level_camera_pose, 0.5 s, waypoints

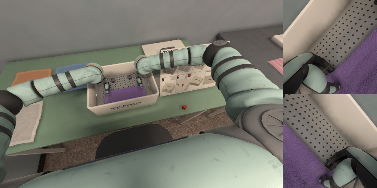R 2 555 353, 10 91 -41, -21 42 88, 27, tips 13 19 104, 17 60 105, 3 59 105. L -198 554 305, 10 91 -41, 21 -42 -88, 27, tips 13 -19 104, 18 -60 105, 3 -59 105. Base. Camera 1402, 2 89 46, 100 -2 0
R500639338510591459479542588027t500500500i500500500m500500500 L450638326510591459521458412027t500500500i500500500m500500500 B500500500

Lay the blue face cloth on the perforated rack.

R500635339510591459479542588027t500501500i500499500m500499500 L450635327510591459521458412027i500501500 B500499500
